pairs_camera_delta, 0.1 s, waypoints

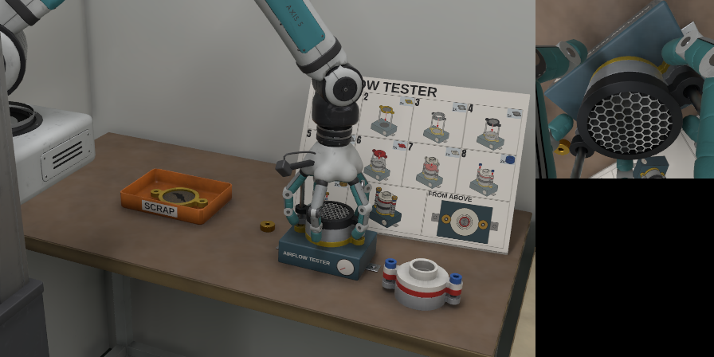R 107 73 1349, -2 91 41, 41 -36 84, 112, tips 0 -60 146, 57 -19 146, 39 53 147, -39 53 147, -57 -19 147. Camera 690, 2 -91 -40

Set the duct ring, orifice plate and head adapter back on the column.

position x=+0 y=-13 z=-6 rotation rx=-0.4 ry=-0.1 rz=+0.0 grip=-1 thumb thumb_x=+0 thumb_y=-1 thumb_z=+0 index index_x=+1 index_y=+0 index_z=+0 middle middle_x=-1 middle_y=-1 middle_z=+0 ring ring_x=+1 ring_y=-2 ring_z=+0 little little_x=-1 little_y=-1 little_z=+0
